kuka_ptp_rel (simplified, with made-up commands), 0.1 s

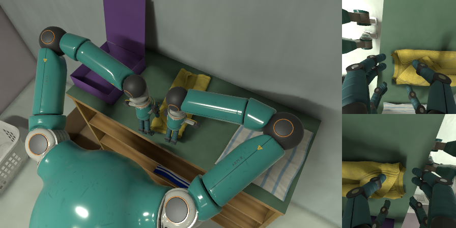R joints 143 67 -88 132 109 -74 -90, 372 -72 896, 7 10 -99, -99 -7 -8, 56, tips 0 -37 146, 12 36 146, -12 36 147. L joints 150 56 -92 128 -71 69 104, 368 21 897, 10 -10 -99, 99 8 9, 56, tips 0 37 146, 12 -36 146, -12 -36 147. Torso joints 324. Base. Camera -59 -319 1758, 47 29 -83, 44 -90 -6

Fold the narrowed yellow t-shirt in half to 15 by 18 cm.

R: PTP_REL {A1 -0.23, A2 -0.01, A3 0.02, A4 -0.49, A5 0.35, A6 -0.11, A7 -0.57}
R: GRIP(56.2)
L: PTP_REL {A1 -0.38, A2 0.15, A3 0.03, A4 -0.49, A5 0.28, A6 -0.04, A7 -0.71}
L: GRIP(55.9)
